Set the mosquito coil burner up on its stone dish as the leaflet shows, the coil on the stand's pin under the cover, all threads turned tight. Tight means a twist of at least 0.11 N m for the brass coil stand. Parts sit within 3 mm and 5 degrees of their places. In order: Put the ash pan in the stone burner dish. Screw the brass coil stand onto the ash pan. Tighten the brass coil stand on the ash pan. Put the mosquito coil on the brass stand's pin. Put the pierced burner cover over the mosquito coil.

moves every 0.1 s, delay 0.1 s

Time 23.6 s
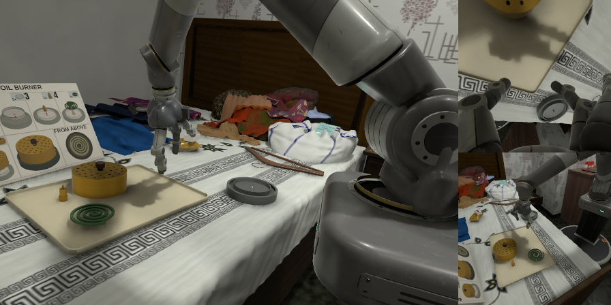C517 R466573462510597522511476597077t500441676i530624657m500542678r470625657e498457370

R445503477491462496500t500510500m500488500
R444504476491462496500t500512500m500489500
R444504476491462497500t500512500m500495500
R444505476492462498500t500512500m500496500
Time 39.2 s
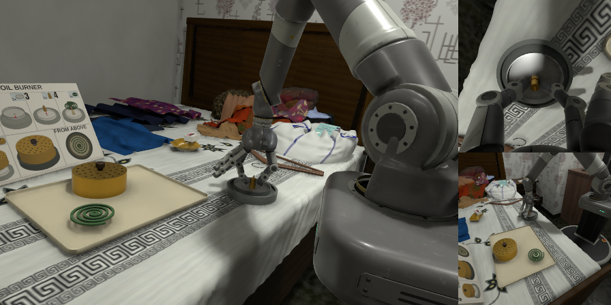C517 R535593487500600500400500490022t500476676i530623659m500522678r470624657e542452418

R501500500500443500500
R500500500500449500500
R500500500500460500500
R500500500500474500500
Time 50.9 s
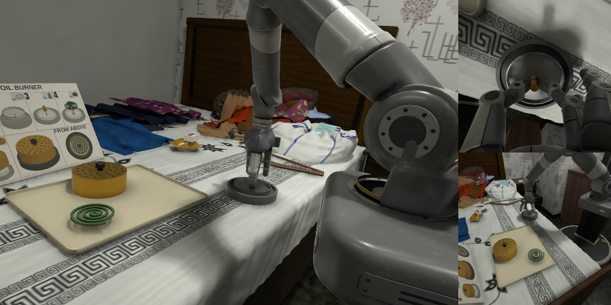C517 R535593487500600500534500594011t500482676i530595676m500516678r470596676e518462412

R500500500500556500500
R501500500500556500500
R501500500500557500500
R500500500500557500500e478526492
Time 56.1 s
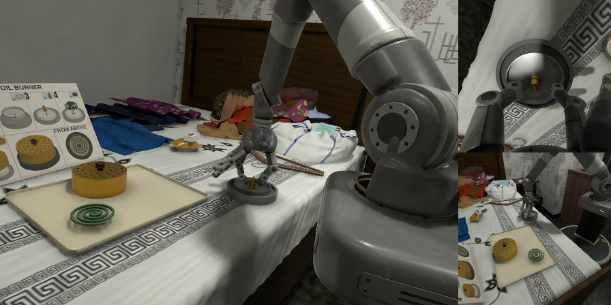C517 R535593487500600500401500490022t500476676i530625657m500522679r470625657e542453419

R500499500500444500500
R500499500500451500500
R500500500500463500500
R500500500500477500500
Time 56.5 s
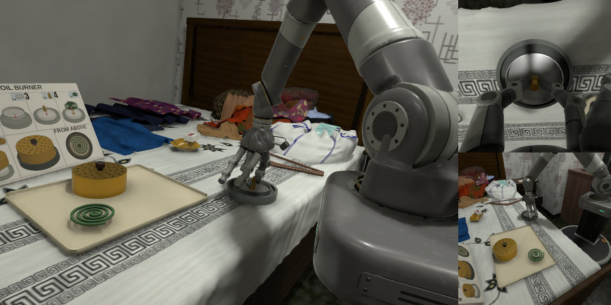C517 R535593487500600500441500420022t500476676i530625657m500522679r470625657e551451421

R500500500500491500500
hold
hold
R500500500500502500500t500505500m500494499
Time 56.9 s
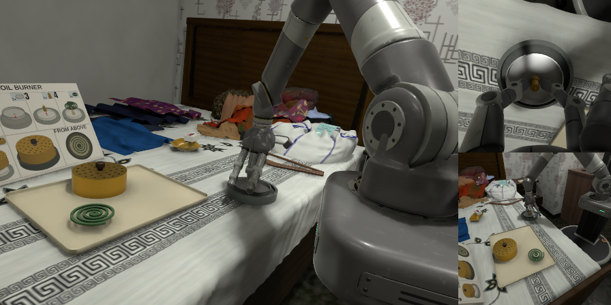C517 R535593487500600500459500409022t500476676i530625657m500522679r470625657e554451422

R500500500500502500500
R500500500500502500500t500505500m500494500
R500500500500503500500t500505500m500500499
R500500500500503500500t500503499i500499501m500494498
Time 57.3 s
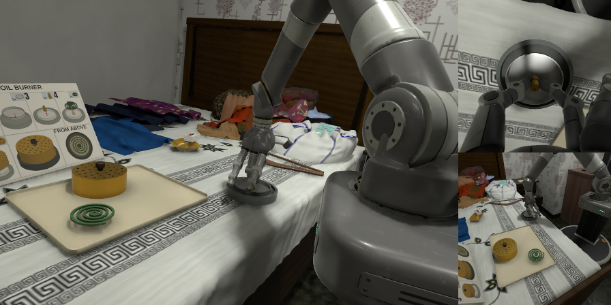C517 R535593487500600500457500410015t500480676i530625657m500518678r470625657e553451422

R500500500500504500500t500511495i500494505m500481492r500495504
R500500500500506500500t500519491i500493506m500469485r500493506
R500500500500511500500t500521490i500492506m500466483r500493506
R500499500500521500500t500521490i500492506r500492506
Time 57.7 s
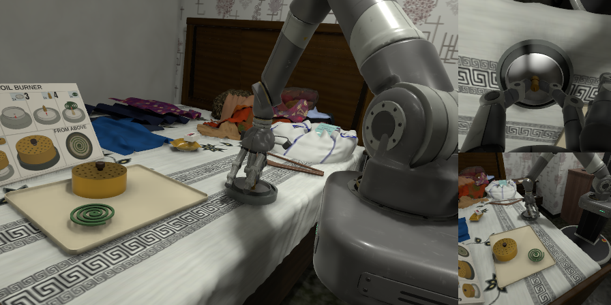C517 R535593487500600500451500413011t500482675i530620661m500516678r470621660e553452422

R500499500500532500500i500492506r500492506e485500494
R501499500500543500500i500492505r500492506
R500499500500550500500i500492505r500492505
R500499500500553500500i500492505r500492505
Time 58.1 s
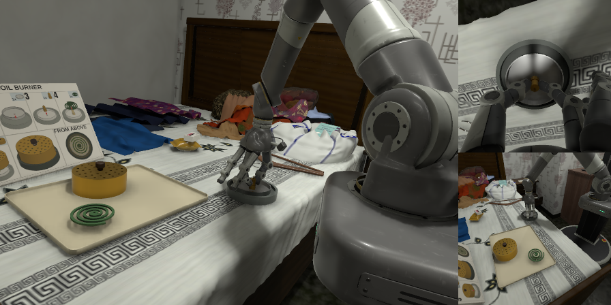C517 R535593487500600500416500446010t500482675i530611668m500516677r470612667e547452420

R500499500500554499500i500492505r500493504
R500499500500553499500i500492505r500493504
R500499500500553500500
R501499500500553500500e476507492
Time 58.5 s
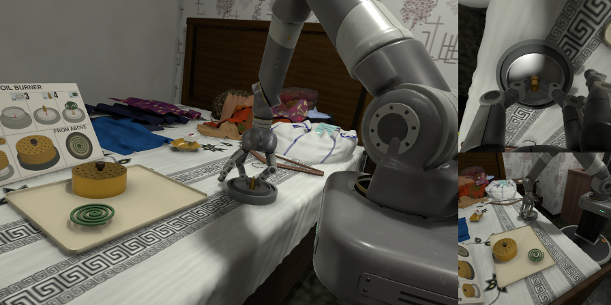C517 R535593487500600500403500525010t500482675i530601674m500516677r470602673e538453418

R501499500500553499500i500499500r500497501
R500499500500553499500
R501499500500554500500i500499500r500497501
R501499500500553500500i500498501r500497501
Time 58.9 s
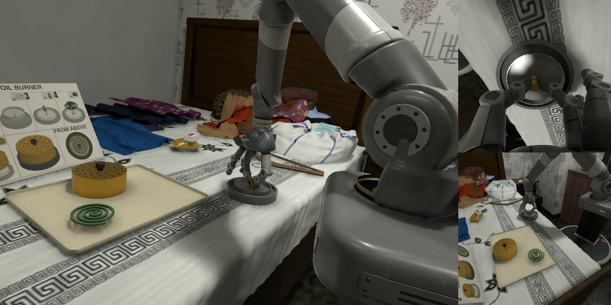C517 R535593487500600500453500588010t500482675i530598675m500516677r470598675e528457415

R500499500500553499500
R500500500500553499500
R500500500500553500500
R500499500500553500500e476518491
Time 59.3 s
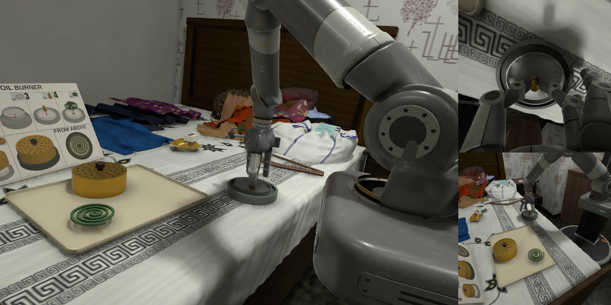C517 R535593487500600500533500594010t500482675i530596676m500516677r470595676e518462412

R501499500500553500500
R500500500500553500500
R501500500500554500500
R500500500500554500500
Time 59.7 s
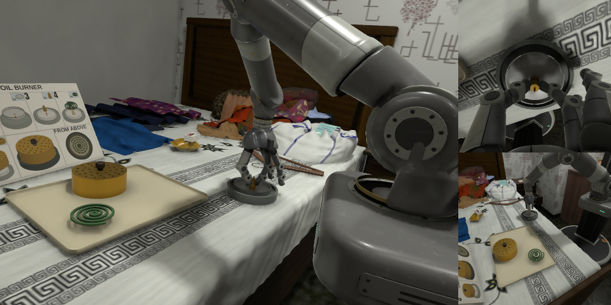C517 R535593487500600500592500539010t500482675i530596676m500516677r470595676e508470409

R500500500500553500500
R500500500500553500500e481526493
R500500500500553500500
R500500500500553500500
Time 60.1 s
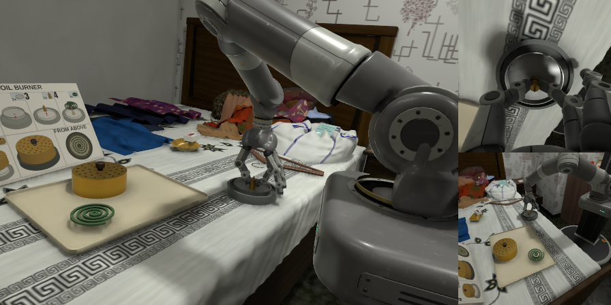C517 R535593487500600500591500458010t500482675i530596676m500516677r470595676e499481406

R500500500500553500500
R500500500500550500500
R500501500500545500500e490525496
R500501500500541500500
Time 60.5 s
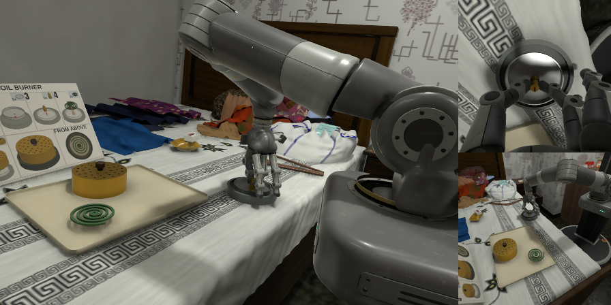C517 R535593487500600500532500405010t500482675i530596676m500516677r470595676e493492403

R500501500500537500500
R500501500500532500500
R500501500500528500500
R500501500500523500500
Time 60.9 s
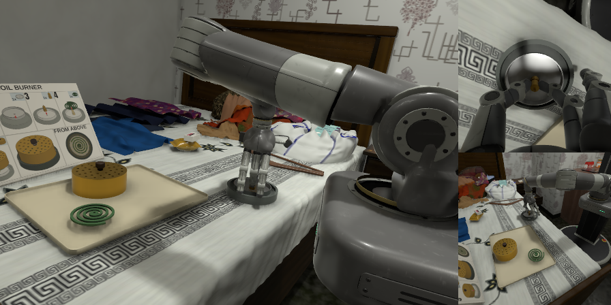C517 R535593487500600500476500403010t500483675i530596676m500516677r470595676e490501402

R500501500500519500500
R500501500500511500500
R501501499
hold
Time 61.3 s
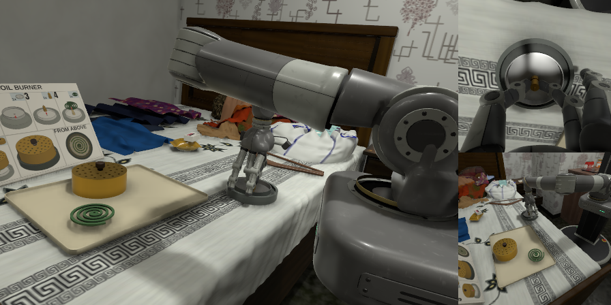C517 R535594487500600500450500413010t500483675i530596676m500516677r470595676e489504402

hold
R500500500
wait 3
Rt500513495i500499500m500479491
Rt500502499i500499500m500496499
Rt500499500i500501500m500501500
Rt500498500i500501500m500502500
Rt500497500m500503500
Rt500497500m500503500
Rt500497500
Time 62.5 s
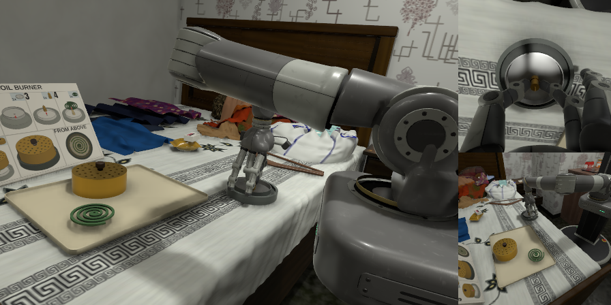C517 R535594487500600500450500413017t500479676i530596676m500519678r470595676e489504402

Ri500511494r500511494
Rt500498500i500516490m500501500r500517491
Ri500516490m500501500r500517490
Ri500516489r500515490
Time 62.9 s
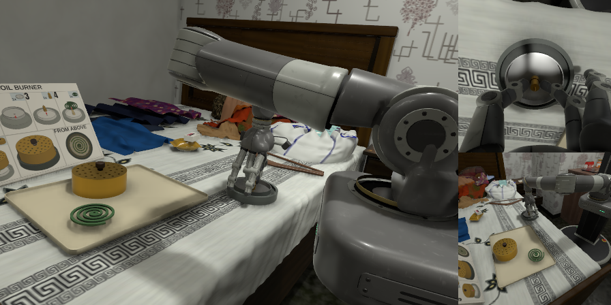C517 R535594487500600500450500413021t500477676i530608670m500521678r470608670e489504402

Ri500512491r500513490
Ri500509493r500510492
Ri500505495r500506495
Ri500503497
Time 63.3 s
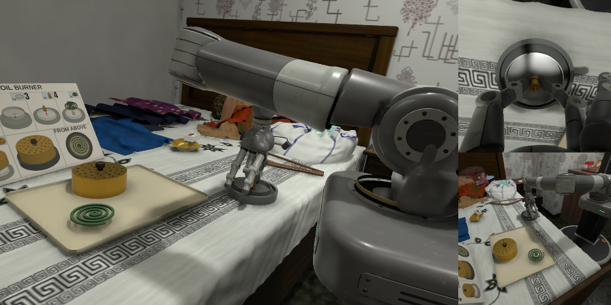C517 R535594487500600500450500413022t500476676i530621660m500522678r470621660e489504402

hold
R501500499500498500500r500501499
R502500499500496500500
R501500499500494501500
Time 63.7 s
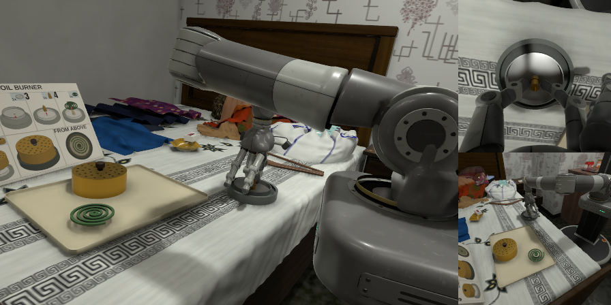C517 R535594487500600500452500412023t500476676i530624657m500522678r470624657e489504402

R500500500500488501500
R500499500500477500500
R500499500501466500500
R500500500501456500500i500501500
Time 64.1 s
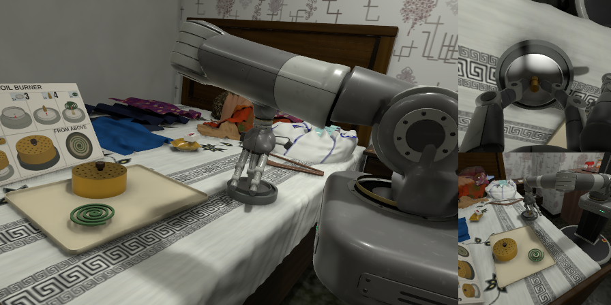C517 R536594487500600500471500404023t500476676i530624657m500522678r470624657e490500403

R500500500500453500500
R500499500500460500500
R500499500500471500500e504489501
R499500500500486499500
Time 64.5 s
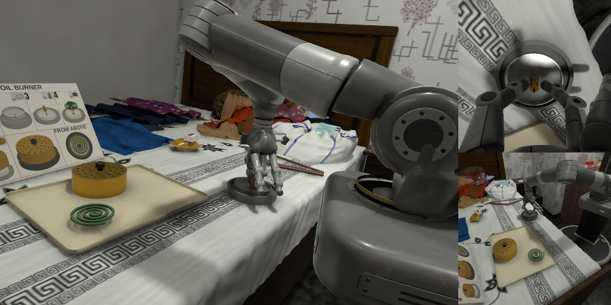C517 R536594487499600500535500406023t500476676i530625657m500522678r470625657e494490404

R500500500500497499500
R500500500500500500500
hold
R500500500
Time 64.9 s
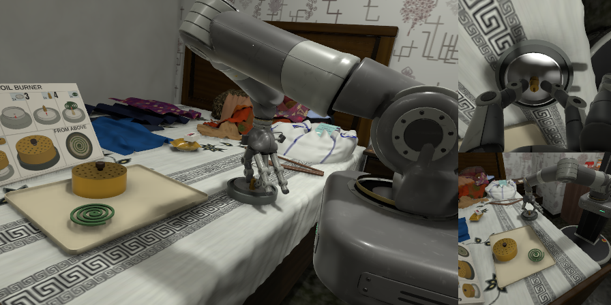C517 R535594487500600500547500412023t500476676i530625657m500522678r470625657e494490404

Rt500504500m500495500
R500499500500501500500
R500499500500502500500t500504500m500495500
R500500500500503500500t500504500m500495500
R500500500500503500500t500501500m500498499
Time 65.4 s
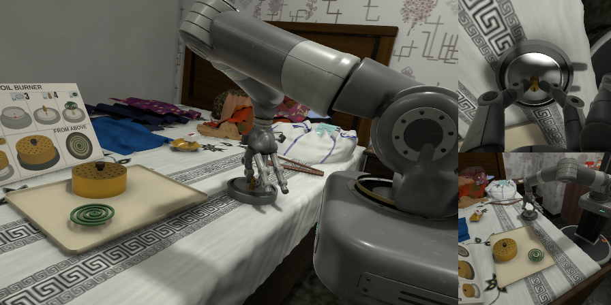C517 R535593487500600500546500411016t500479676i530625657m500518678r470625657e494490404

R500500500500503500500t500510496i500497502m500484493r500496504
R500500500500504500500t500518492i500494505m500471485r500494505
R500499500500506500500t500523489i500493506m500465481r500493506
R500499500500513500500i500492506r500492506
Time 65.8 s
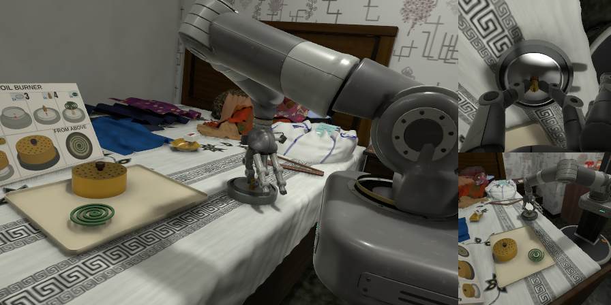C517 R535594487500600500541500409011t500481675i530622659m500516677r470622660e493491404

R500499500500528500500t500523489i500492506m500466481r500492506
R500499500500540500500i500492506r500492506
R499500500500543500500i500492505r500492505
R499500500500541500500t500522490i500492505r500492505
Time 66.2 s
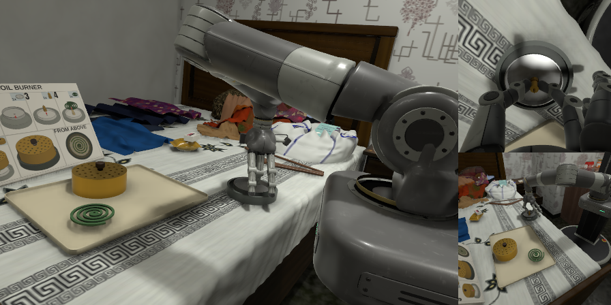C517 R536594487500600500503500400010t500482675i530612667m500515677r470612667e491496403

R500500501501533500500i500492505r500492505
R499500501501525500500i500492505r500492505
R500500500500520500500t500520491i500493504m500466482r500493504
R500501500500518500500
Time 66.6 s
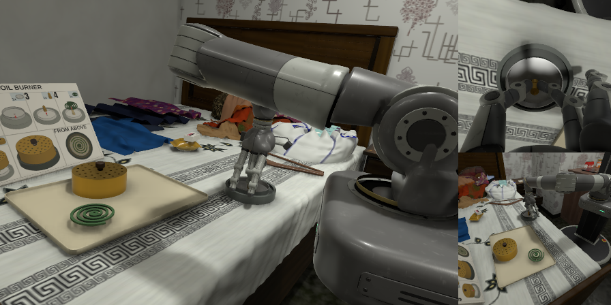C517 R535594487500600500453500412007t500484674i530602673m500514677r470602673e489503402

R500500501500516500500
R499500502500513501500t500517492m500473485r500498500
R501500500500511500500t500517492i500499500m500474485
R500500499500508500500t500498503i500526482m500503504r500527481
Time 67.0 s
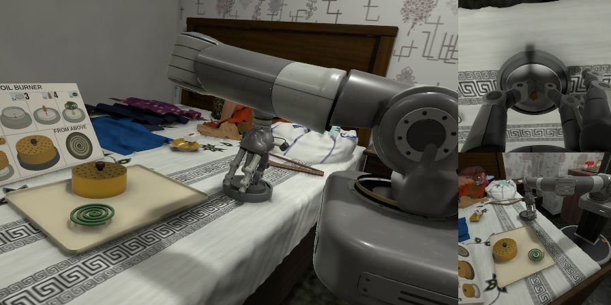C517 R535594487500600500432500426000t500489673i530598675m500506674r470597675e488507402

hold
R501500500500501500500t500500502m500501503
Rt500503501i500507494m500498501
R500500500t500504500
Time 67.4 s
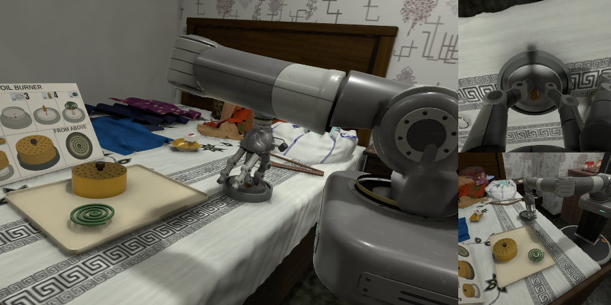C517 R535594487500600500427500432000t500487676i530622659m500509678r470622658e488508402

R500500500t500501499m500497498r500501500
Rt500498499m500501499
Rt500492500m500509500
Rt500488500m500514500
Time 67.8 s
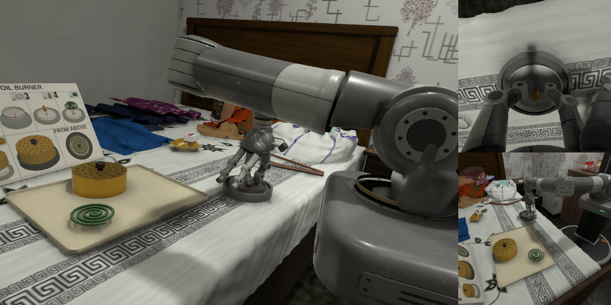C517 R535594487500600500427500432000t500486676i530624657m500509678r470625656e488508402

Rt500489500m500513500
hold
hold
hold
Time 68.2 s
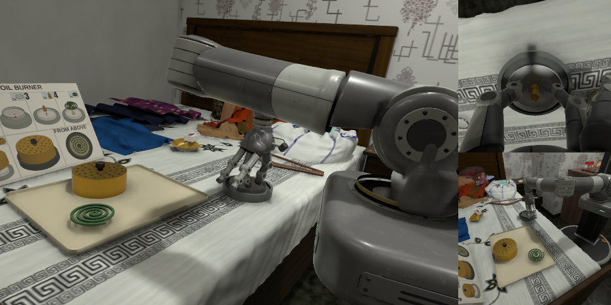C517 R535594487500600500427500432025t500475676i530624657m500523678r470625657e488508402

hold
R498499501500499500500
R497499503500498500500
R495499505500493500500
R494499506500487500500
